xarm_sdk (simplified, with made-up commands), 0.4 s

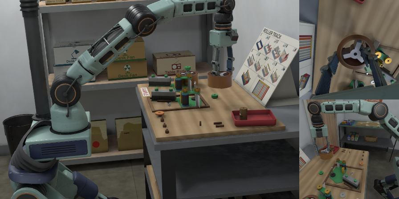R 643 132 145, 0 1 -100, -87 -49 0, 60. Base. Camera 159 -1558 614, 10 95 -31, 99 -12 -5
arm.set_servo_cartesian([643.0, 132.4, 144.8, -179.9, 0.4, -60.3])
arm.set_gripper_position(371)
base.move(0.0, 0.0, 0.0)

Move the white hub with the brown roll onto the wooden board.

arm.set_servo_cartesian([668.5, 103.8, 71.7, -179.6, 0.0, -60.3])
arm.set_gripper_position(317)
base.move(-0.1, -0.1, 0.0)
